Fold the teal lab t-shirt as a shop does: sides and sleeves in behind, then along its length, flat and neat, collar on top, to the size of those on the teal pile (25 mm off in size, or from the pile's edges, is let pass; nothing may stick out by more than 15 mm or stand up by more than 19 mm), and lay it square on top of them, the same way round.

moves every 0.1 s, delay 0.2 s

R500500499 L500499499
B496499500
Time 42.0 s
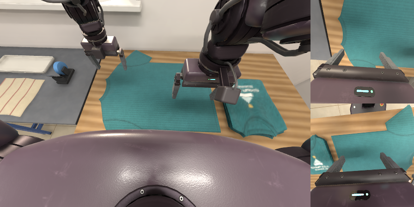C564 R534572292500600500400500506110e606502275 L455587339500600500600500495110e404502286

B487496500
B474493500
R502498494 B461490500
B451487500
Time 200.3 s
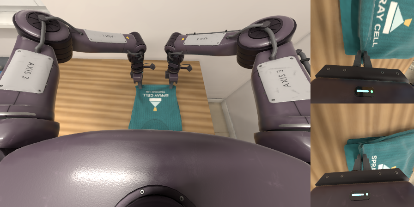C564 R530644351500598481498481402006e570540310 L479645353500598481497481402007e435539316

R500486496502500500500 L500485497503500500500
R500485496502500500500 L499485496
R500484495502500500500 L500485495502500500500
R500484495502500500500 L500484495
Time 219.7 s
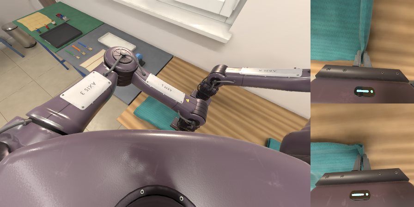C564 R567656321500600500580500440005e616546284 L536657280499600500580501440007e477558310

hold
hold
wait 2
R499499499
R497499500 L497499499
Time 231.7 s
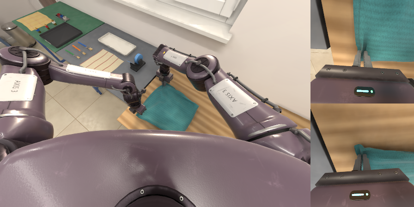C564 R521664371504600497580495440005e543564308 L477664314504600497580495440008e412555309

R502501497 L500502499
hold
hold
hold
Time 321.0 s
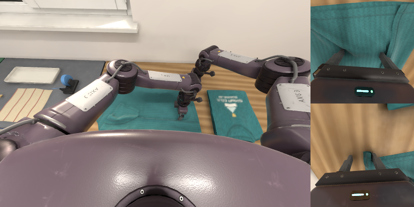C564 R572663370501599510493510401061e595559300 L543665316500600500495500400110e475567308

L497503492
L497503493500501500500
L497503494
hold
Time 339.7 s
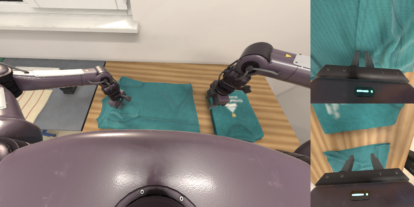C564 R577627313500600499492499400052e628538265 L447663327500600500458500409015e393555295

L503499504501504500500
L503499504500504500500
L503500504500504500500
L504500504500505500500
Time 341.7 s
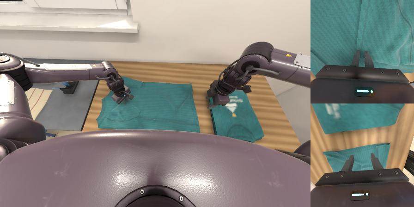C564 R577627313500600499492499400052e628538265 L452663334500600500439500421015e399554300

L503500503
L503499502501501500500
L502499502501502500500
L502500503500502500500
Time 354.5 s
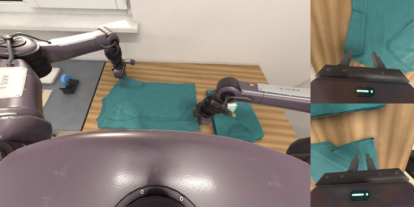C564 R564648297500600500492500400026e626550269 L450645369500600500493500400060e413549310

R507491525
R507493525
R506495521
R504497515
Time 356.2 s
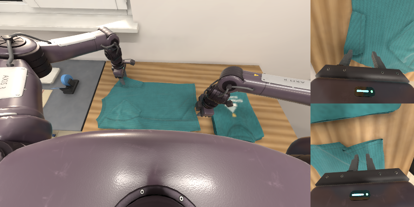C564 R567645304500600500492500400022e626548270 L450645368500600500493500400060e413549310

R496509484
R497509487
R497510487499500500496
R497511490
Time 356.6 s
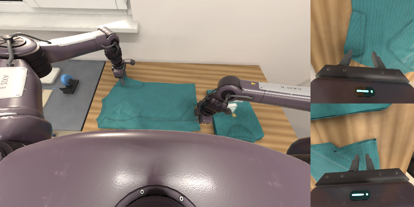C564 R565649297500600501492501400019e626549269 L450645368500600500493500400060e413549310

R497513491
R497514492
R498515492
R498516494
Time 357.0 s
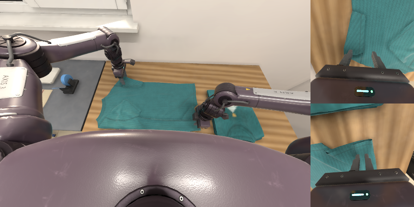C564 R564654293500600500492500400015e626552270 L450645369500600500493500400060e413549310

R499515495
R499512496
R499508498
R499503497
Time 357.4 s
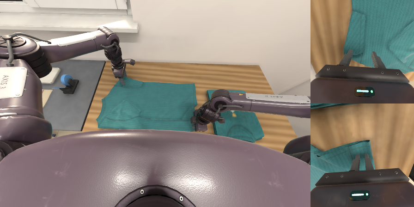C564 R563661290500600500492500400015e625555271 L450645369500600500493500400060e413549310

R499500497501499500497
R500500495501500500509
R500500493500500500500
R500500492
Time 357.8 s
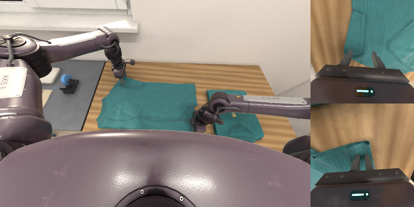C564 R563663289500600501493501400015e625557271 L450645368500600500493500400060e413549310

R500500492
R500500492
R499500492
R499500492
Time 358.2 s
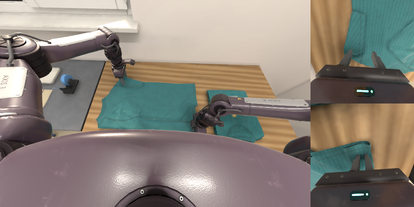C564 R563663287500600501493501400014e625557269 L450645369500600500493500400060e413549310

R500500492
R500500493
R500500493
R500500492
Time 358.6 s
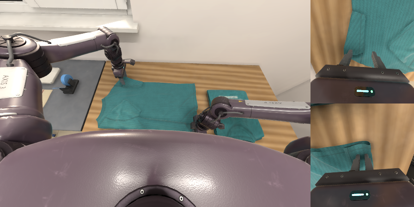C564 R562663284500600501493501400014e626557268 L450645369500600500493500400060e413549310

R499500493
R499500494
R500499495
R500496497
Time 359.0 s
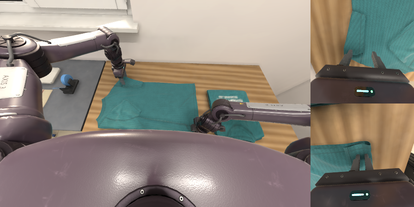C564 R562663281500600501493501400014e626557267 L450645369500600500493500400060e413549310

R500493499
R500488500
R500484499e501490501
R499483500e501491501
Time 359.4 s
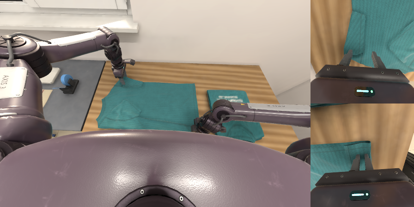C564 R562662280500600500493501400014e627557266 L450645369500600500493500400060e413549310

R500484502500500500504
R501484506
R503484511500500500506
R503484517
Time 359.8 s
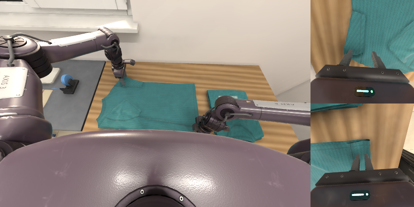C564 R562655280500600500493500400014e628554265 L450645369500600500493500400060e413549310

R504485522500500500506
R506486527
R506487531500500500503
R506489533
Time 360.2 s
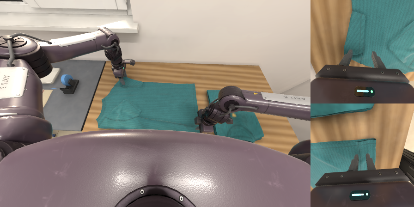C564 R564648288500600500493500400023e628551264 L450645369500600500493500400060e413549310

R506490533e494491514
R506491534
R505493534501500499505
R504495532
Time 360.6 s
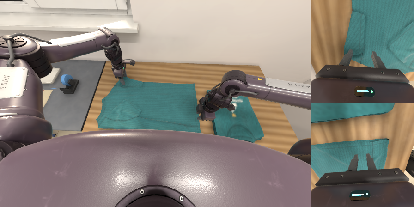C564 R567643302500600500493500400026e627547268 L450645369500600500493500400060e413549310

R503497531500500500500
R502498529
R502499527500500500503
R502500527
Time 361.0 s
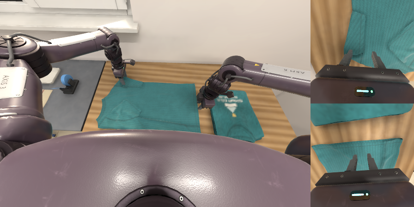C564 R569641317500600500493500400031e623546274 L450645368500600500493500400060e413549310

R501500527
R501500527
R502501527501500500504e486497516
R502502527
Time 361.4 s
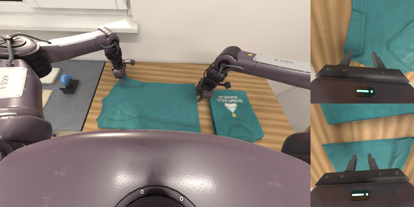C564 R570641330500600500493500400034e619546281 L450645368500600500493500400060e413549310

R501502528
R501504527
R502505527500500500503
R502505525
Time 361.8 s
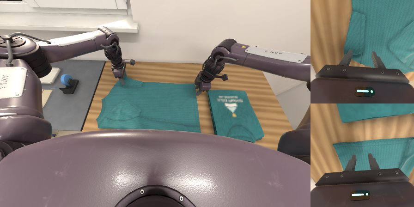C564 R571642342500600500493500400038e613545288 L450645368500600500493500400060e413549310

R501505523
R501505519
R501505516501500499500
R501503511
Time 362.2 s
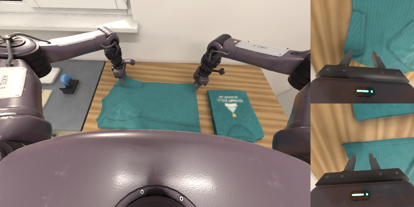C564 R572645354500600500493500400041e606547294 L450645368500600500493500400060e413549309

R500502507
hold
hold
R501499499
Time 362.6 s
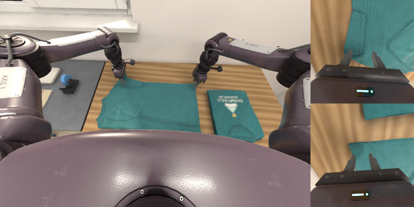C564 R573647360500600500493500400041e602549297 L450645368500600500493500400060e413549309

hold
hold
R500500500 L498501499
R501502502 L497503500501500500497
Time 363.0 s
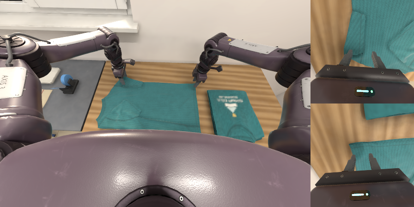C564 R573647360500600500493500400041e602549298 L450645368500600500493500400060e413549309

R501504504 L495505501502500500500
R501505505 L493507501502500500500
R501507505 L493508501502500499500
R502508505 L493509501503500499496
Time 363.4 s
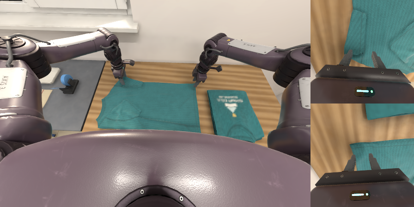C564 R573648362500600500493500400041e600549298 L449646369500600501492501400056e412549309

R502508505 L494509501503500500500
R501508505500500500497 L495509501503500500500
R501508503 L496510501503500500500
R501508502 L496511501502500500500
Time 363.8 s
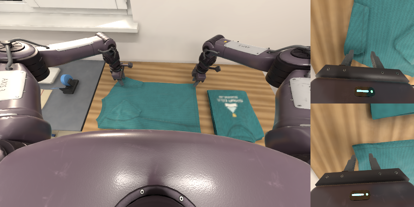C564 R574652365500600500493500400041e597552300 L446650370501600505493505400053e410551308

R501509501 L498510500
R501509500 L498510499501500500497
R500509499 L499511499
R501509499 L499511500
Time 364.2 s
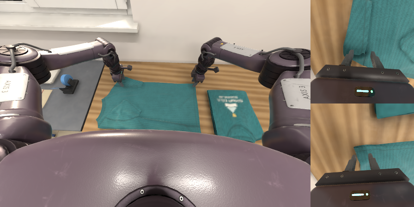C564 R575656366500600500493500400038e595554302 L445655371501600508493508401053e410554307

R501509499 L499510499
R500509499 L499509499
R500507499 L500507499
R500504499 L500505499
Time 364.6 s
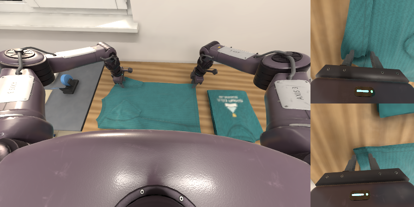C564 R575660367500600500493500400038e593557302 L444660371501600508493508401050e411556307

hold
hold
hold
hold
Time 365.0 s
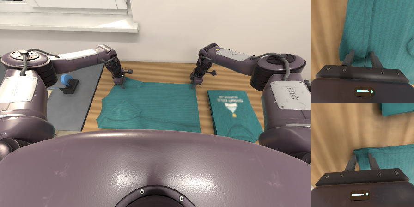C564 R575663367500600500493500400038e592558302 L444663371501600508493508401050e411558308

L500499498500500500492
hold
L500499499
hold
L500499499500500500504
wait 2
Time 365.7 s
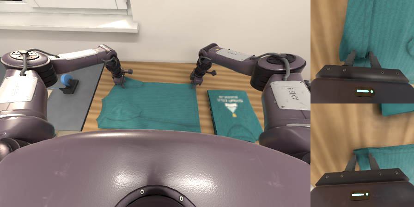C564 R575663367500600500493500400038e592558302 L444663371501600508493508401042e411558308

L500499498500500500492
hold
hold
hold
hold
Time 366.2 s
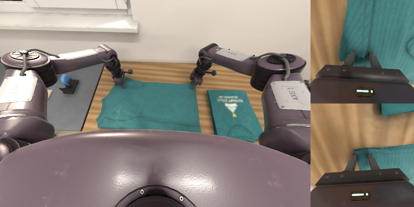C564 R575663367500600500493500400038e592558302 L444663371501600508493508401043e411558308

hold
L500499499500500500492
hold
hold
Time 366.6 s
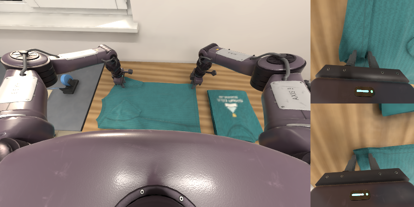C564 R575663367500600500493500400038e592558302 L444663371501600508493508401027e411558308

hold
L500499499501500500492
hold
L500499498500500500500
hold
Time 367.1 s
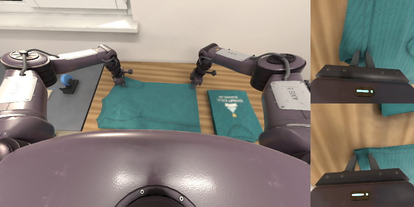C564 R575663367500600500493500400038e592558302 L444663371501600509493509401018e411558308

hold
L500499499500500500492
hold
hold
hold
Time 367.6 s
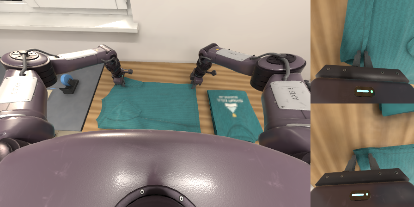C564 R575663367500600500493500400038e592558302 L444663371501600508493508401010e411558308

L500499499500500500495
L500499499500500500495
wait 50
R500500498
R500501497
R500501496
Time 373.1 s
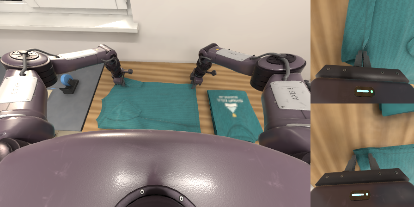C564 R575663367500600500493500400038e592558302 L444663371501600508493508401003e411558308

R500500495
R500500496
R500501498
R500501498
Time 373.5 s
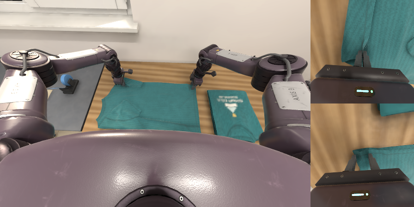C564 R575664366500600500493500400038e593558302 L444663371501600508493508401003e411558308

R499501498
R500502498
hold
hold
R500502498
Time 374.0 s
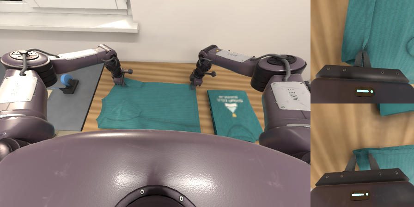C564 R575664366500600500493500400038e592559302 L444663371501600508493508401003e411558308

R500502498500500501495
hold
R500503498
hold
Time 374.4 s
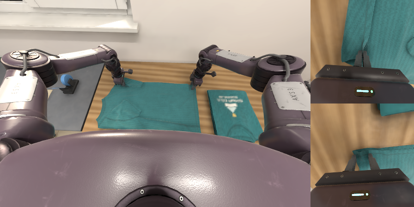C564 R575664366500600500493500400038e592559302 L444663371501600508493508401003e412558308

R500502498
R500502499501500500497
R500502499501500500490
hold
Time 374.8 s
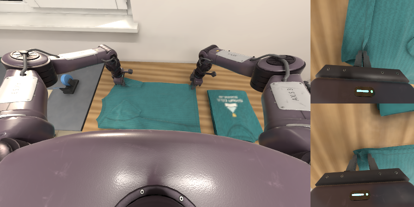C564 R575664366500600500493500400030e592559302 L444663371501600508493508401003e412558308

R500502499500500500503
hold
R500502499501500500497
hold
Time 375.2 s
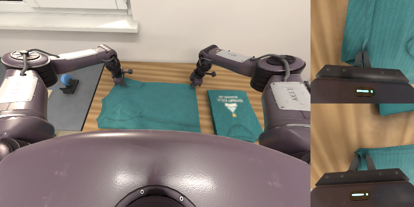C564 R575664366500600500492500400023e592559302 L444663371501600508493508401003e412558308

R501502498500500500500
hold
hold
hold
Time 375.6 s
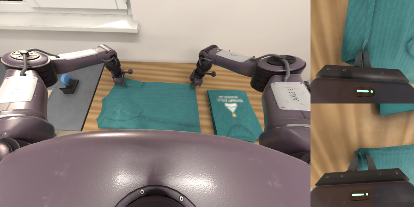C564 R575664366500600500492500400021e592559302 L444663371501600508493508401003e412558308

R500502499501500500494
hold
R500502499500500500500
hold
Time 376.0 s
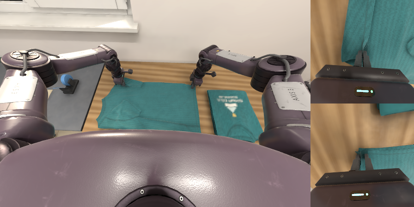C564 R575664366500600500492500400015e593559302 L444663371501600508493508401003e412558308

R500502499500500500495
hold
R501502499501500500497
hold
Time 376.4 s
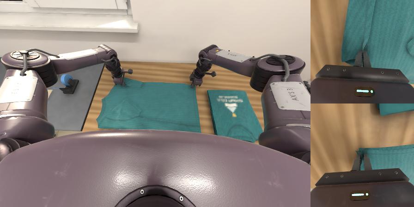C564 R575664366500600500492500400010e592559302 L444663371501600508493508401003e412558308

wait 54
L500499498
L500497497500499500500
L500495496
R501501498 L500494495499499500500
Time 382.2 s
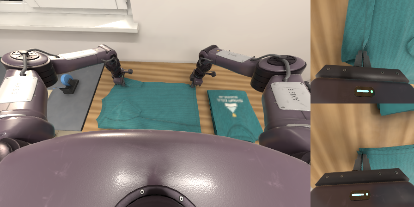C564 R575664366500600500492500400005e593559302 L444663371501600508493508401003e411558308

R501500498 L500493494499498500500
L500491493499498500500
R500498498 L499490492498497501500
R500497497500500499500 L499489490498497501500
